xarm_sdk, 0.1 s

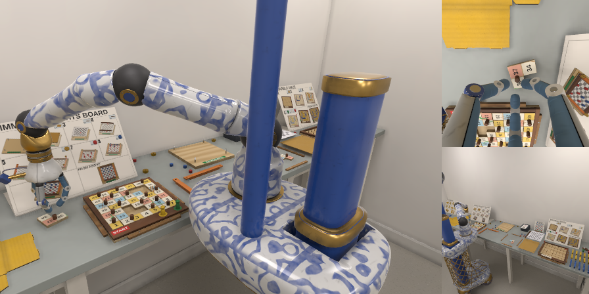R 472 442 64, 0 -1 -100, 85 -52 1, 24, tips 0 -20 146, 18 10 146, -18 10 146. Base. Camera -388 562 542, 68 -64 -36, -67 -74 3
arm.set_servo_cartesian([471.8, 442.3, 64.4, 179.6, 0.4, 58.5])
arm.set_gripper_position(146)
arm.move_thumb(0.0, -19.9, 146.1)
arm.move_index(17.6, 9.9, 146.3)
arm.move_middle(-17.8, 9.9, 146.4)
base.move(0.0, 0.0, 0.0)

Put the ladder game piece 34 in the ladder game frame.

arm.set_servo_cartesian([472.9, 442.3, 60.1, 179.6, -0.1, 58.5])
arm.move_thumb(0.0, -20.0, 146.1)
arm.move_index(17.7, 10.0, 146.2)
arm.move_middle(-18.0, 9.9, 146.4)
base.move(-0.1, 0.0, 0.0)
